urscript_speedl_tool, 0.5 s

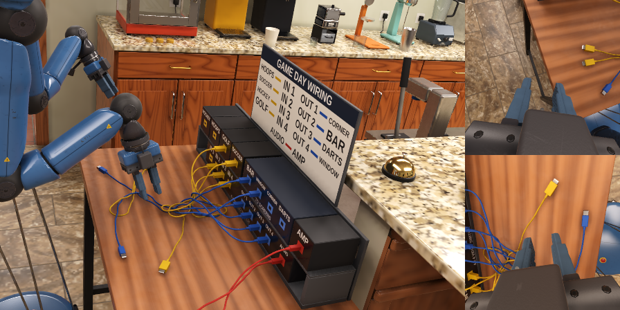R -116 686 1117, 33 94 -9, -82 24 -53, 28. L -344 671 1732, 59 81 -8, -10 -2 -99, 34. Base. Camera 1662, 6 44 89, 99 -14 0

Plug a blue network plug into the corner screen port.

speedl(in_tool([-0.047, 0.126, 0.107, -0.41, -0.05, 0.08]), a=5) # right
rq_move(180) # right
speedl(in_tool([0.000, 0.000, 0.000, 0.00, 0.00, 0.00]), a=5) # left
rq_move(163) # left
set_base([0.000, 0.000, 0.000])
